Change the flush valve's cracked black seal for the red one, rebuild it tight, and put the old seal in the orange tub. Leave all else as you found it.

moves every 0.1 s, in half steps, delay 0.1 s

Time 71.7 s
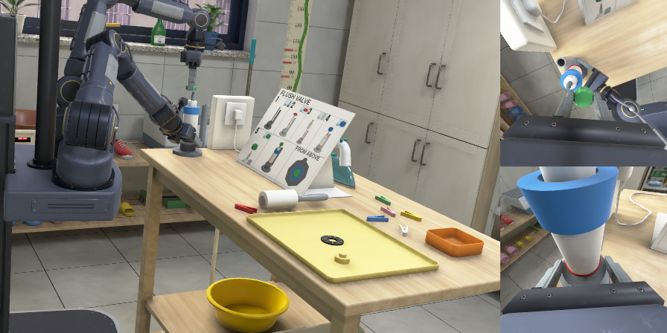C514 R460623809537555575590500456080e399541719 L456575800500600500505500400037e384503771

L484500519502486501500
L490500511502492501500
L494500504
L496498500
L498498499500500500500
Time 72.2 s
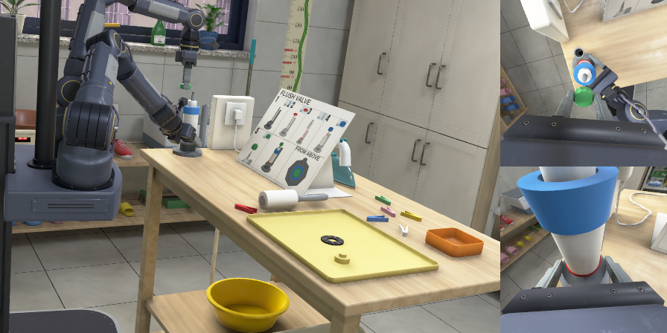C514 R460623809537555575590500456080e399541719 L452575806500600500517500401037e383503771

L499498497
hold
hold
hold
L513498500
L528498503
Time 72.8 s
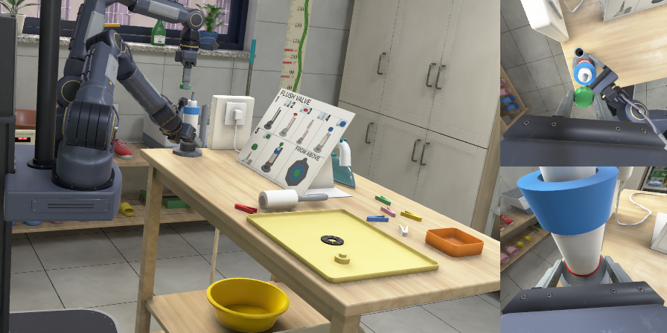C514 R460623809537555575590500456080e399541719 L451575806500600500517500402037e383503771

L532500503
L528500503
L515504501
L504506497
L499508497
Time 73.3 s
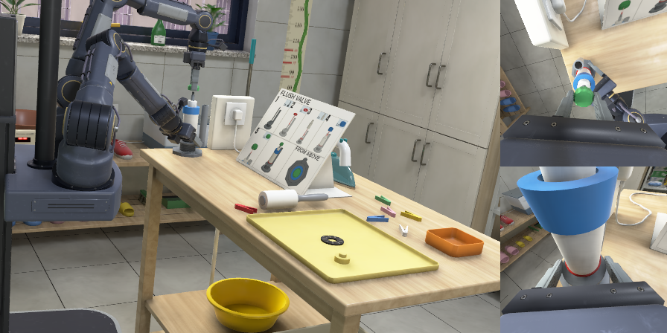C514 R460623809537555575590500456080e399541719 L459576807500600500517500401037e390504772

L499508497
L499510497
L499510497
hold
L499500497
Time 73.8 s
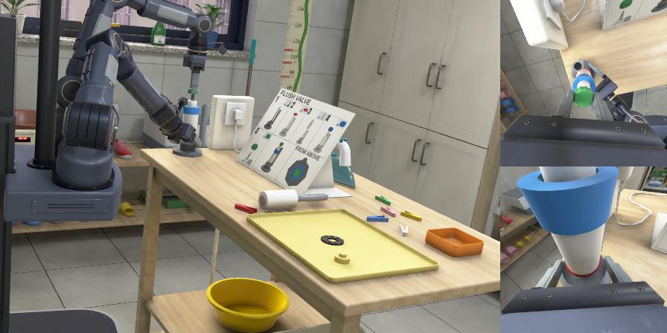C514 R460623809537555575590500456080e399541719 L459579807500600500517500401037e390505772

hold
hold
L499500497498546499500
L499500497498592499500
L499500497500610500500
L499500497500610500500
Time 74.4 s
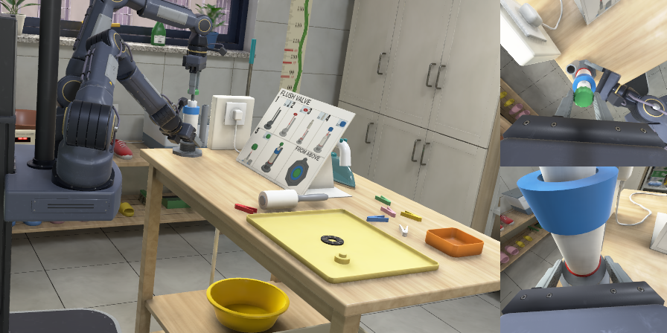C514 R460623809537555575590500456080e399541719 L459579807500600500474500403037e390505773

L499500497500610500500
L499500497500612500500
L499500497500610500500
L499500497500608500500
L499500497500610500500
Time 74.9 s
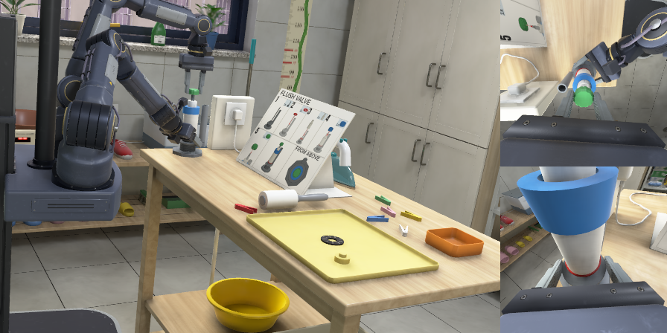C514 R460623809537555575590500456080e399541719 L459579807500600500404500472037e388506775

L499500497500612500500
L499500497500612500500
L499500497500608500500e494508517
L499500497500612500500
L499500497500612500500
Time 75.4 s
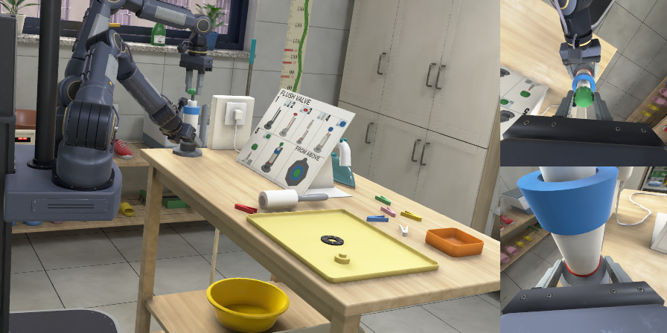C514 R460623809537555575590500456080e399541719 L459579807500600500427500569037e387507778

L499500497500610500500
L499500497500610500500
L499500497500610500500
L499500497500612500500
L499500497501610498500
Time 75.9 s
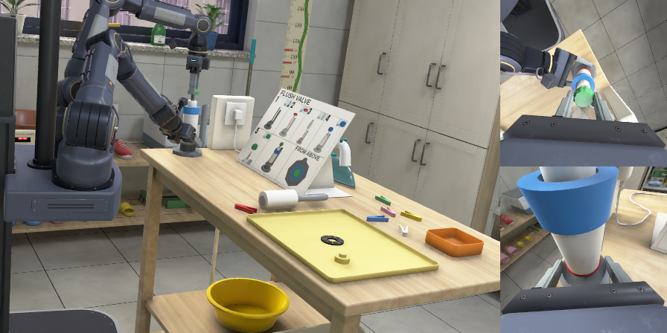C514 R460623809537555575590500456080e399541719 L459579807500600500522500597037e386508781

L499500497501610498500
L499500497500608500500
L499500497500606500500
L499500497501608498500
L499500497501610498500
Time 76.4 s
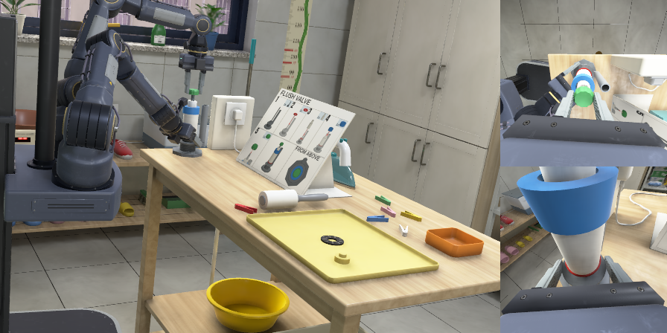C514 R460623809537555575590500456080e399541719 L459579807500600500595500531037e385509783

L499500497500610500500
L499500497501610498500
L499500497501612498500
L499500497500600500510
L499500497500564500509
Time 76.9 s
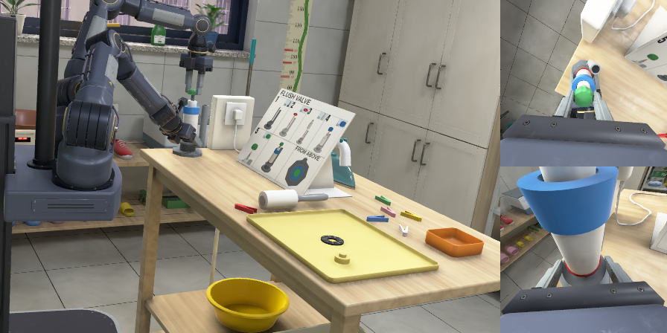C514 R460623809537555575590500456080e399541719 L459579807500600500575500434037e384511786

hold
hold
hold
hold
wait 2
L499498497500454500500
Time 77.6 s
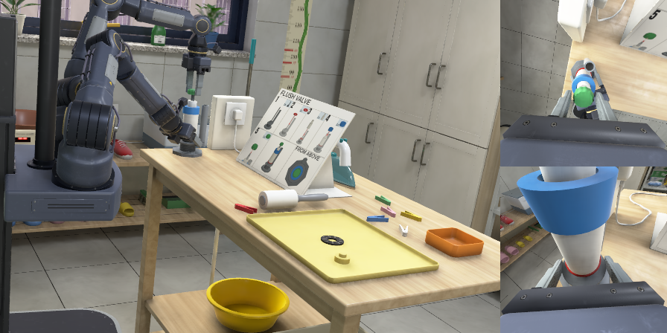C514 R460623809537555575590500456080e399541719 L459579807500600500562500422046e384511787

L499498497500408500500e501498498
L499498497501394498500
L498498499500392500500
L499496497500392500500
L499498497500392500500
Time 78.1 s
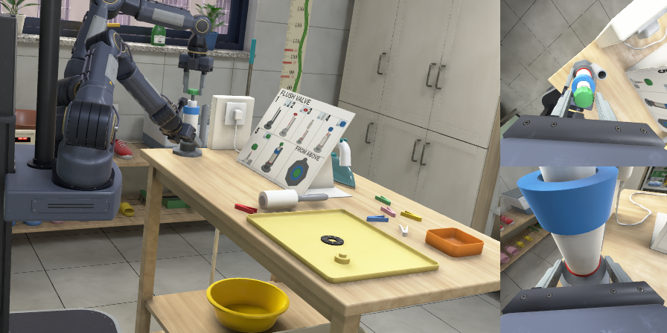C514 R460623809537555575590500456080e399541719 L459579807500600500599500485046e384510785

L499498497500392500500
L499498497500390500500
L499498497500394500500
L499498497500392500500
L499498497500390500500
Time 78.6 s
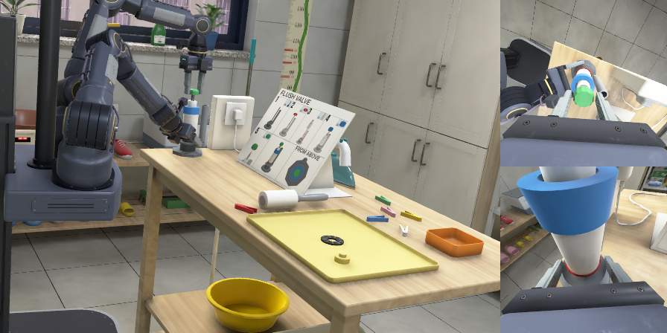C514 R460623809537555575590500456080e399541719 L459579807500600500564500577046e385508782

L497498496500392500500
L499498497500392500500
L499498497500390500500
L499498497500392500500
L499498497500390500500
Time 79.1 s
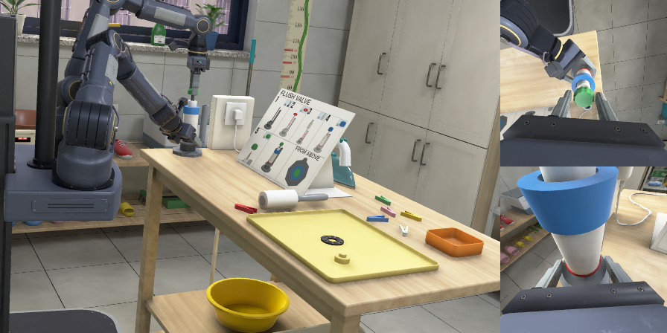C514 R460623809537555575590500456080e399541719 L459579807500600500466500594046e386507779

L499498497500392500500
L499498497500390500500
L499498497500392500500
L498498499500390500500
L499498497500390500500e501500498
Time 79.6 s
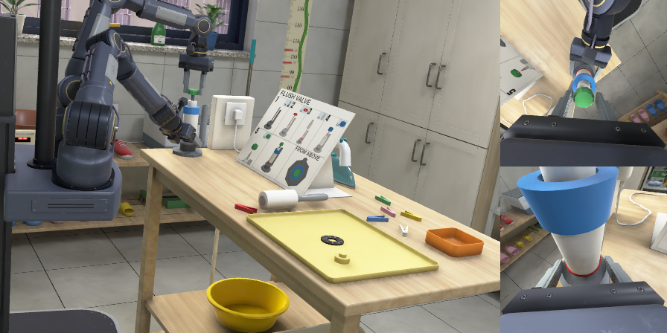C514 R460623809537555575590500456080e399541719 L459579807500600500402500520046e388506777

L499498497500390500500
L498498499500392500500
L499498497501392498500
L499498497500392500500
L497498496500390500500
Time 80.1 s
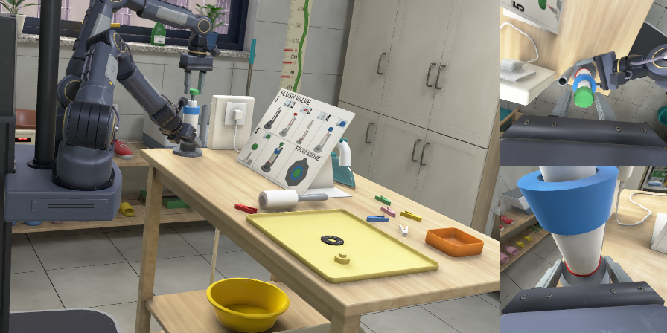C514 R460623809537555575590500456080e399541719 L459579807500600500433500426046e389505775

L499498497500392500500
L499498497500398500500
L499498497500436500500
hold
hold
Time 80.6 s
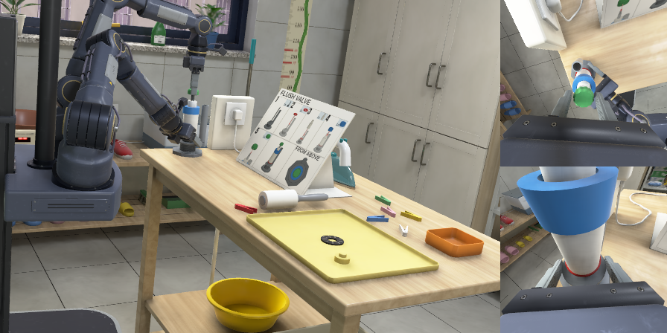C514 R460623809537555575590500456080e399541719 L459579807500600499516499401046e390505773

L499498497500500500480
hold
hold
hold
hold
hold
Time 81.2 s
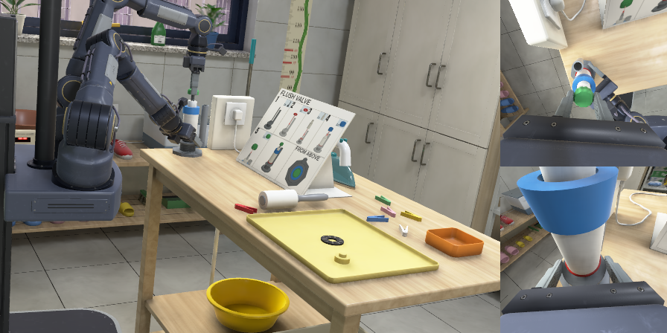C514 R460623809537555575590500456080e399541719 L459579807500600499518499402037e390505773

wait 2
L499498497503546499500
L499498497501592498500
L499500497500610500500
L499498497501608498500
L499498497501608498500
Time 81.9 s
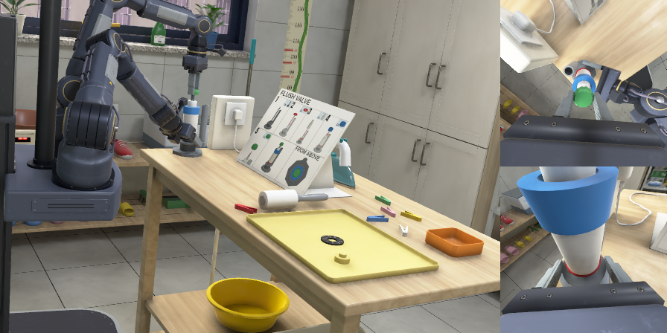C514 R460623809537555575590500456080e399541719 L459579807500600500463499407037e389505774

L499500497501608498500
L499500497501608498500
L499498497501610498500
L499500497501608498500
L499500497501608498500
